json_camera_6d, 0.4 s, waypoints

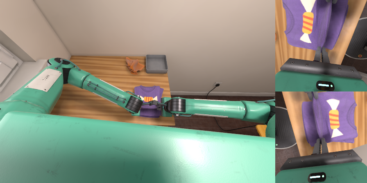R 145 111 725, -25 19 95, 2 -98 21, 5. L 0 106 727, 8 20 98, -3 98 -20, 5. Base. Head 6 60. Camera 765, 0 -50 -87
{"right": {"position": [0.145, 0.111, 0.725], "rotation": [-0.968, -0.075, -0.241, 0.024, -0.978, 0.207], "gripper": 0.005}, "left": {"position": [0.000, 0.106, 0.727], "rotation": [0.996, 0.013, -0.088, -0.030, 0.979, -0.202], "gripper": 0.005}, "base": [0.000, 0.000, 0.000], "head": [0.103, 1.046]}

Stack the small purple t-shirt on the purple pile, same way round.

{"right": {"position": [0.147, 0.123, 0.727], "rotation": [-0.967, -0.074, -0.246, 0.022, -0.978, 0.207], "gripper": 0.000}, "left": {"position": [0.002, 0.118, 0.728], "rotation": [0.996, 0.012, -0.087, -0.030, 0.979, -0.201], "gripper": 0.000}, "base": [0.000, 0.000, 0.000], "head": [0.103, 1.046]}
